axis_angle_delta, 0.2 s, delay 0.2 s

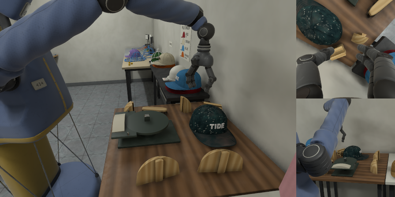R 931 78 168, -1 -3 -100, -64 77 -1, 67, tips 0 -46 177, 15 44 178, -15 44 178. Base. Camera 723 -715 469, -7 90 -42, 100 7 -3

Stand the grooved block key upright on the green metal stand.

position: 2.6 0.7 -1.5; rotation: -0.04 -0.03 -1.00 29.7; gripper: 6.8; thumb: 0.0 0.0 0.0; index: 0.0 0.0 0.0; middle: 0.0 0.0 0.0
base: 0.0 0.0 0.0
